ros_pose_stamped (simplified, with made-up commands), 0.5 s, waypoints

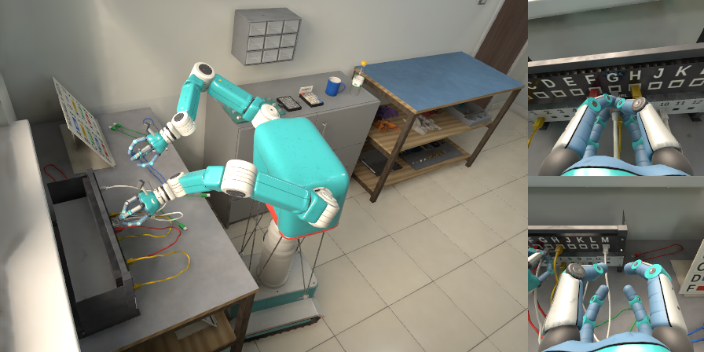R 608 -138 244, 84 15 -52, -24 -76 -60, 36, tips 0 -25 123, 24 0 123, 0 25 123, -25 0 123. L 673 74 170, 91 20 -36, 38 -72 58, 7, tips 0 3 121, 6 0 122, 0 -17 122, -14 0 122. Base. Camera 644 985 1164, -34 -68 -66, -93 33 14
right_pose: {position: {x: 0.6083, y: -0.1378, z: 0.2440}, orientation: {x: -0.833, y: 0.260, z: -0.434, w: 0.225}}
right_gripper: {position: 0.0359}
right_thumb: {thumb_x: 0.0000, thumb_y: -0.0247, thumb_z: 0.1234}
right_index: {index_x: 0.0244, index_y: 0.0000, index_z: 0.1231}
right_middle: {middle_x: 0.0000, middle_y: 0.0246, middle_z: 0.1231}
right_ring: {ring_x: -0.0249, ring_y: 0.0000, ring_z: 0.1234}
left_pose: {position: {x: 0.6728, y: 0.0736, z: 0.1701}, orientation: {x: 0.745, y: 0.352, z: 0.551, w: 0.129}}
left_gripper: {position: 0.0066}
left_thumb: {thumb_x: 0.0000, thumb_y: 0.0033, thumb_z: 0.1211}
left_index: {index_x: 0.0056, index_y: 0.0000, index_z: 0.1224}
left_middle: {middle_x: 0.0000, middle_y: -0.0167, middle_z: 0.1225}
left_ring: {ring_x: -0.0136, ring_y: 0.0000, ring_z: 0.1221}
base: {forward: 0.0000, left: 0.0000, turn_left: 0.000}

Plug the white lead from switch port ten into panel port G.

right_pose: {position: {x: 0.6084, y: -0.1377, z: 0.2440}, orientation: {x: -0.833, y: 0.260, z: -0.434, w: 0.225}}
right_gripper: {position: 0.0355}
right_index: {index_x: 0.0245, index_y: 0.0000, index_z: 0.1230}
right_middle: {middle_x: 0.0000, middle_y: 0.0247, middle_z: 0.1230}
right_ring: {ring_x: -0.0251, ring_y: 0.0000, ring_z: 0.1234}
left_pose: {position: {x: 0.6870, y: 0.0759, z: 0.1707}, orientation: {x: 0.746, y: 0.350, z: 0.551, w: 0.129}}
left_gripper: {position: 0.0000}
left_thumb: {thumb_x: 0.0000, thumb_y: -0.0190, thumb_z: 0.1023}
left_index: {index_x: -0.0283, index_y: 0.0000, index_z: 0.0895}
left_middle: {middle_x: 0.0000, middle_y: 0.0194, middle_z: 0.0940}
left_ring: {ring_x: 0.0208, ring_y: 0.0000, ring_z: 0.0936}
